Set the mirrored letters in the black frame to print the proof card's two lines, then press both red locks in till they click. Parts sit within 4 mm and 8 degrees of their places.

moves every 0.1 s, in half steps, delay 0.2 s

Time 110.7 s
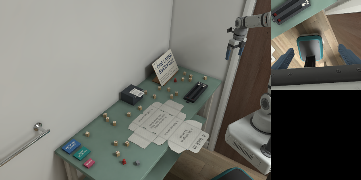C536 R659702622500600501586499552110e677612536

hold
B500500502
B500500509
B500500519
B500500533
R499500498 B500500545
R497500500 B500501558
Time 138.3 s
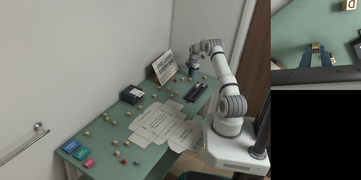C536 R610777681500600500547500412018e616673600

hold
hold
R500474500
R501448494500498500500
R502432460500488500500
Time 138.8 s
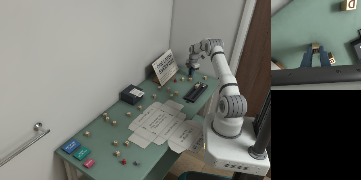C536 R610776681500600500547500412017e617672599

R502438419500476500500
R502458385500466500500
R503484367498462500500
R504500363498460500500
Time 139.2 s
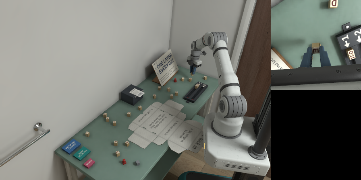C536 R610764667500600501560501420017e617653589

R502504371498462500500
R504514402498470500500
R503524440498482500500
R501520476
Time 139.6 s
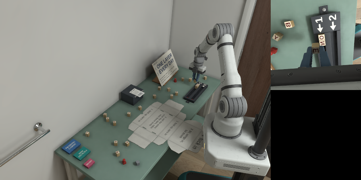C536 R611765641500600500579500438017e617639577

R499508492500498500500
hold
hold
R499512504
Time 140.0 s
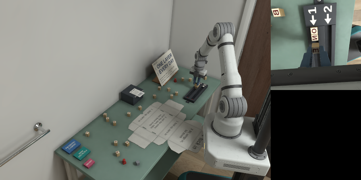C536 R611767638500600500581500441017e617638577

R501524504
R501530504
R502526502
R502520502
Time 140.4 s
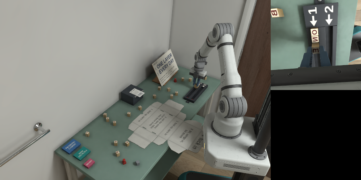C536 R611771639500600500581500441017e617641579

R502516502
R502512502
R502508502
hold
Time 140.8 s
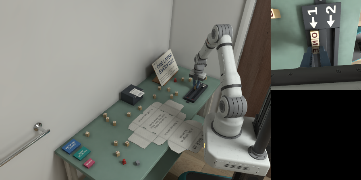C536 R611775639500600500581500441017e617643581

hold
hold
R502500502500500500514
hold
hold
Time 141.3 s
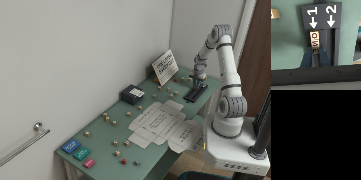C536 R611775639500600500581500441017e617644581

hold
R500486500
R500462500
R500444500
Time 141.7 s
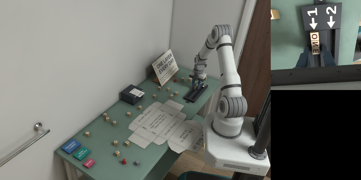C536 R611775639500600500581500441031e617643581

R500442498
R500458500
R500478500
hold
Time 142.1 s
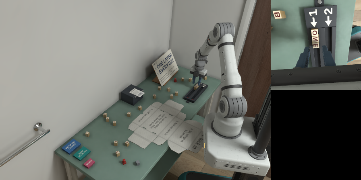C536 R611765639500600500581500441031e617637575

hold
hold
B496500500
B487500500
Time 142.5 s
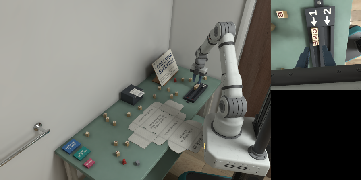C536 R611763639500600500581500441031e617637575

B476500500
B470500501
B473500501
B484500501
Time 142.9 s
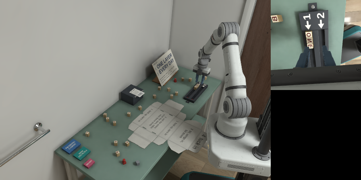C536 R620763637500600500581500441031e626637574

hold
hold
hold
hold
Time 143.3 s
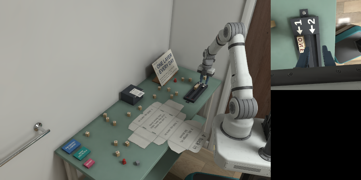C536 R623763637500600500581500441031e630637573

hold
R498500500
hold
hold
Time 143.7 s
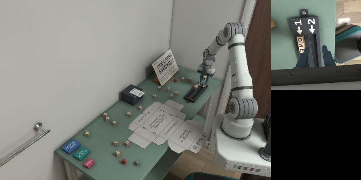C536 R624763637500600500581500441031e630637573

R476500499500494500500 B500500500
R448502498500486500500
R411502499500476500500
R389504498500468500500
R373504498500464500500
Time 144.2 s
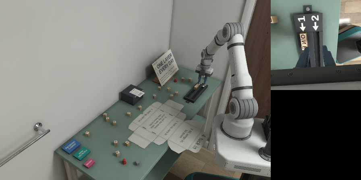C536 R617763636500600500585500447031e625638573

R369504497500462500500
R367502497500462502500
R367504497500462502500
R369504497500464502500
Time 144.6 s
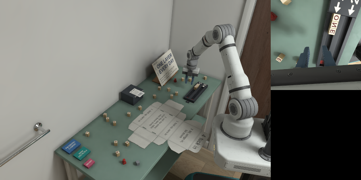C536 R590764636501600500596499470031e610642573

R369504497500464500500
R369504497500462500500
R367504499500462502500
R367504499500462502500
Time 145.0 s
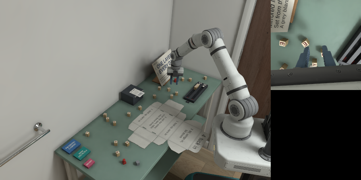C536 R562765635501600500600499497031e596649572

R369504497500464502500
R369504497500464502500
R369504497502464502500
R371506499502464502500
